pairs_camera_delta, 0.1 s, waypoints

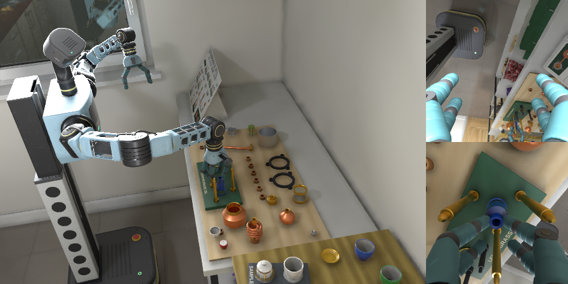R 15 128 1577, 7 81 58, -77 41 -49, 12, tips 19 -15 132, 19 14 132, -19 23 131, -19 -23 131. L -353 -275 1934, 20 94 27, 92 -27 27, 99, tips 19 58 131, 19 -57 131, -19 -57 131, -19 57 131. Base. Camera 1110, -8 -82 -57

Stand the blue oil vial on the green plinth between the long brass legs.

R: position x=-1 y=+11 z=+10 rotation rx=-0.2 ry=+0.4 rz=+0.0 grip=-12 thumb thumb_x=+0 thumb_y=+4 thumb_z=-1 index index_x=+0 index_y=-7 index_z=-2 middle middle_x=+0 middle_y=-1 middle_z=+0 ring ring_x=+0 ring_y=+0 ring_z=+0 | L: position x=+0 y=+0 z=+0 rotation rx=+0.2 ry=+0.4 rz=+0.2 grip=+1 thumb thumb_x=+0 thumb_y=+0 thumb_z=+0 index index_x=+0 index_y=+0 index_z=+0 middle middle_x=+0 middle_y=+0 middle_z=+0 ring ring_x=+0 ring_y=+0 ring_z=+0
